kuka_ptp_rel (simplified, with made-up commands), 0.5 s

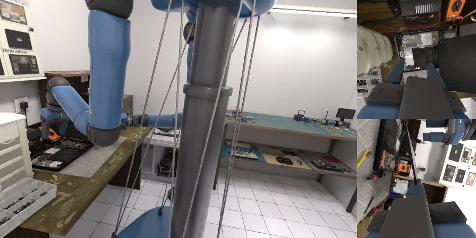R joints -6 -12 90 98 -44 141, 482 -18 146, 64 76 -6, -27 30 91, 4. L joints -1 0 114 -4 -97 10, 485 222 146, 29 6 -96, 18 -98 0, 60. Torso joints 610. Base. Camera -365 525 491, 53 -80 -29, -81 -57 10

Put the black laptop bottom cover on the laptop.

R: PTP_REL {A1 -12.01, A2 3.71, A3 -11.57, A4 16.20, A5 8.47, A6 2.60}
R: GRIP(0.0)
